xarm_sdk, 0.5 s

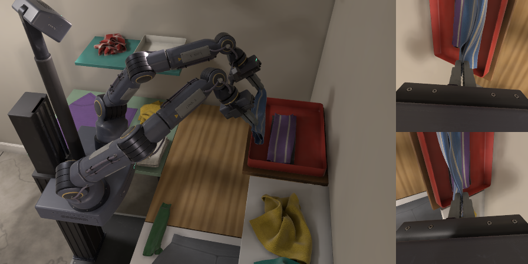R 666 30 1286, 63 1 -77, 77 -4 63, 3. L 677 233 1287, 63 -4 -78, -78 4 -63, 4. Base. Camera 647 -918 2154, -13 70 -70, 99 16 -2
right.set_servo_cartesian([666.0, 29.8, 1286.1, 140.8, -2.0, 88.7])
right.set_gripper_position(25)
left.set_servo_cartesian([676.9, 233.3, 1287.0, -141.0, -0.1, -93.1])
left.set_gripper_position(28)
base.move(0.0, 0.0, 0.0)

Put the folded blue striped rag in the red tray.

right.set_servo_cartesian([755.6, 25.1, 1274.6, 134.0, -2.6, 89.6])
right.set_gripper_position(41)
left.set_servo_cartesian([766.2, 229.0, 1274.1, -133.6, 0.1, -93.1])
left.set_gripper_position(38)
base.move(0.2, 0.0, 0.0)
